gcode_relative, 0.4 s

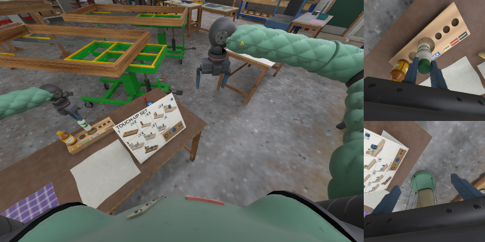R 621 -160 1289, 0 0 -100, 0 -100 0, 110. L 669 646 1029, 0 1 -100, -20 -98 0, 25. Base. Head -3 52. Camera 139 0 1639, 61 -3 -79, -5 -100 0

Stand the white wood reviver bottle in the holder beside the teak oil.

T1 G91 G1 X-0.5 Y0.0 Z0.3
T2 G91 G1 X-40.3 Y37.6 Z-13.9 A0.0 B0.0 C0.0 S20.1
